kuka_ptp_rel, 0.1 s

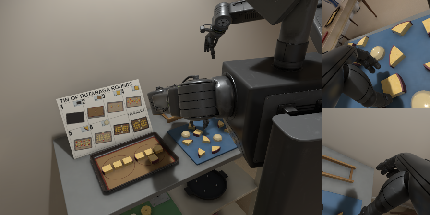R joints 123 12 -110 88 86 -69 77, 568 21 430, 0 0 -100, 100 0 0, 81, tips 13 -10 103, 18 89 104, 3 90 105, -11 90 102, -24 88 86. L joints 61 18 -81 49 107 -75 -100, 526 76 65, 1 0 -100, 51 86 0, 48, tips 13 -9 105, 20 -70 106, 6 -70 105, -8 -33 56, -18 -33 50. Torso joints 863. Base. Camera -439 359 781, 85 -9 -51, -14 -99 -6

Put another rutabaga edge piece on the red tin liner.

L: PTP_REL {A1 -0.75, A2 -1.99, A3 0.17, A4 -4.16, A5 0.08, A6 -0.70, A7 -2.66}
L: GRIP(48.0)
